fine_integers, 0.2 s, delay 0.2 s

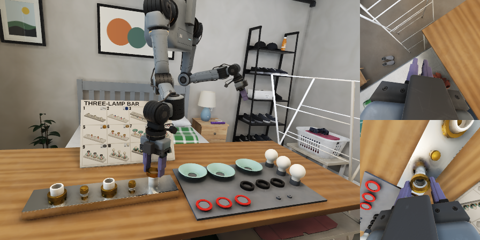R 244 -572 88, 0 0 -100, -100 10 0, 50. L 438 301 271, 48 13 -87, -4 -98 -17, 14. Base. Camera 558 -1138 446, -37 90 -26, 92 40 8
24395,-57192,8847,21122,-23249,4,4976,43758,30113,27090,-28963,1247,-7274,1400,0,0,0

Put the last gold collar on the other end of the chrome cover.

24418,-57161,8502,21114,-23258,3,4588,43763,30117,27091,-28962,1249,-7272,1400,1,8,0
